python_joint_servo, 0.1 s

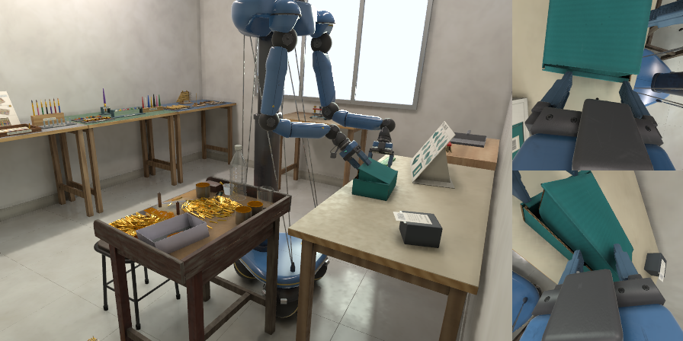R joints -40 -16 102 -37 -50 -12, 439 -46 110, 76 3 -65, 61 -40 69, 58. L joints -1 7 81 31 -87 -89, 478 93 80, 2 -52 -86, -100 -2 -1, 90. Torso joints 789. Base. Camera 845 -1704 596, -50 81 -30, 85 52 2
right.servo_j([-0.702, -0.271, 1.775, -0.647, -0.878, -0.211])
right.gripper.move(0.058)
left.servo_j([-0.018, 0.120, 1.418, 0.545, -1.517, -1.554])
left.gripper.move(0.090)
torso.move(0.789)
base.move(0.000, 0.000, 0.000)

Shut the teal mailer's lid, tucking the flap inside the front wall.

right.servo_j([-0.675, -0.246, 1.791, -0.528, -0.963, -0.314])
right.gripper.move(0.068)
left.servo_j([-0.027, 0.128, 1.386, 0.526, -1.502, -1.547])
